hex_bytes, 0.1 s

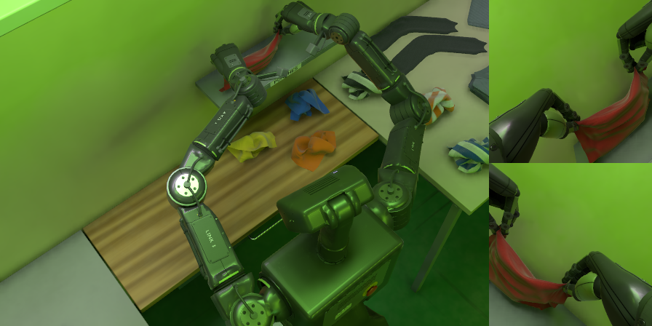R 41 1197 1251, -46 81 36, -64 -58 50, 0, tips 15 40 125, 24 51 125, 5 48 126, -10 43 56, -22 42 51. L -107 1196 1128, -24 81 54, 33 59 -74, 0, tips 15 -37 126, 26 -48 125, 8 -50 126, -10 -43 56, -22 -42 51. Base. Camera 2433, -4 83 55, 100 5 0

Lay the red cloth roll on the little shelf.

8077BC80F8138137FEFFF80080080080080080080080080080080080080080080080C84180E7F08007FFFFF800800800800800800800800800800800800800800800800800800
